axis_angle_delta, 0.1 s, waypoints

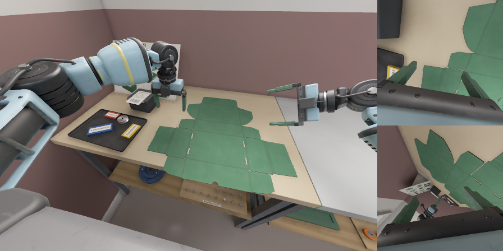R 642 -212 148, 32 79 -52, -63 -23 -74, 110. L 634 188 99, 0 -1 -100, -1 -100 1, 110. Base. Head 12 45. Camera 204 17 434, 69 15 -71, 21 -98 0

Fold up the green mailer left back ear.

right position: -0.3 1.8 -2.2; rotation: -0.76 -0.16 0.62 12.8
left position: 0.0 0.0 0.1; rotation: -0.98 -0.17 0.08 0.2
base: 0.0 0.0 0.0
head: -0.7 0.1
